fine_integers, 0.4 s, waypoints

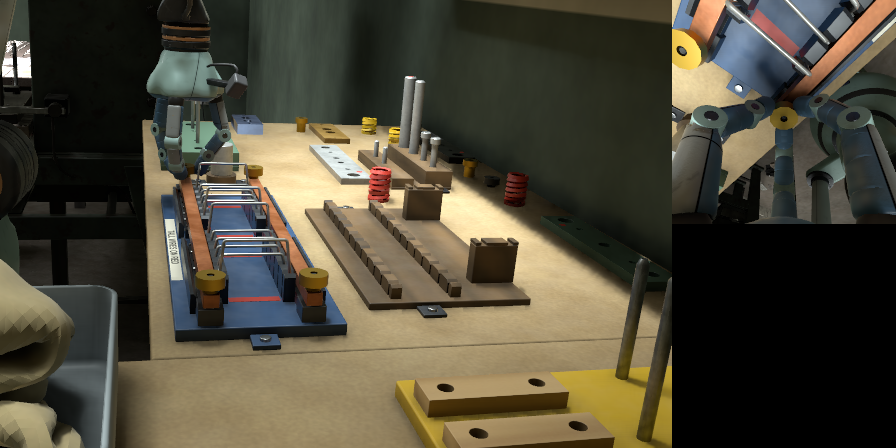R 237 -18 55, 0 0 -100, -99 -16 0, 21, tips 0 -18 146, 15 9 146, -16 10 146. Base. Camera 171 -1050 304, 25 92 -30, 97 -24 7
23727,-1800,5547,-23875,20406,-53,2053,0,-1781,14620,1542,919,14650,-1645,958,14631,0,0,0

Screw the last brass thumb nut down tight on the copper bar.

23685,-1808,5639,-24054,20197,-48,2659,0,-2083,14619,1811,1101,14640,-1846,1057,14633,-3,8,0
